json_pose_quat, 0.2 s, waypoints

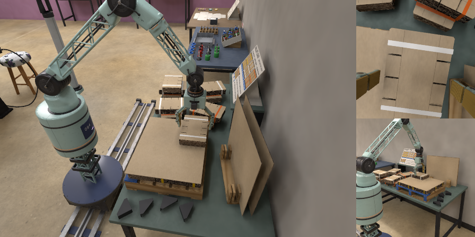R 848 27 189, 1 -2 -100, 100 0 1, 172. Base. Camera 941 -961 1055, -15 76 -63, 98 17 -3
{"arm": {"position": [0.848, 0.027, 0.189], "rotation": [0.010, 0.707, 0.707, -0.005], "gripper": 0.172}, "base": [0.000, 0.000, 0.000]}

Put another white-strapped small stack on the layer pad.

{"arm": {"position": [0.840, 0.046, 0.203], "rotation": [0.006, 0.704, 0.710, -0.009]}}
